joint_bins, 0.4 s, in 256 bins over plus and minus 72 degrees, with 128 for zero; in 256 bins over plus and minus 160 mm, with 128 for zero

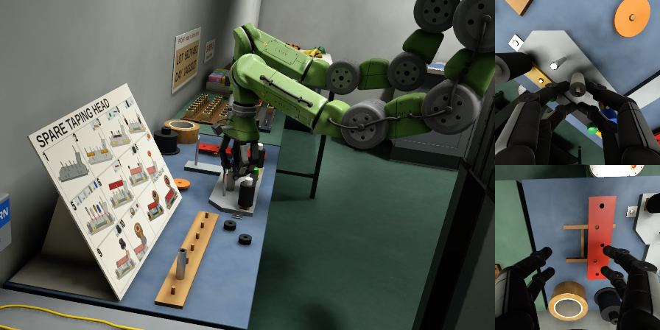R joints 13 12 51 44 128 137 25, 570 -317 102, -1 0 -100, 0 100 0, 77, tips 18 -46 147, 18 47 147, -18 46 147, -18 -46 147. L joints -23 7 45 53 131 134 -72, 522 9 60, -1 -1 -100, 71 -70 0, 21, tips 18 18 147, 18 -19 146, -18 -8 146, -18 7 146. Torso joints 781. Base. Camera 415 1180 525, 7 -93 -35, -98 -12 13

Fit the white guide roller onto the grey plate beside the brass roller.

119 126 113 136 138 113 147 155 128 128 128 128 128 128 128 128 128 128 128 128 128 127 134 127 123 134 123 77 128 135 128 128 122 128 128 116 128 128 141 128 128 128 128 128
